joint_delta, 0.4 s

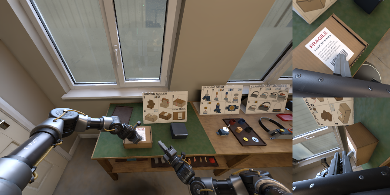R joints 25 34 -100 96 55 -7 -49, 460 -104 146, 83 54 -12, -14 0 -99, 8. L joints 69 18 -114 85 -27 -19 -93, 531 32 98, 26 -42 -87, -86 -51 0, 0. Torso joints 930. Base. Camera 135 -2 833, 76 -2 -65, -2 -100 0

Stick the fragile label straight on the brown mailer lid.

R500500500500499500501501 L519507509527477496519500 B500500500
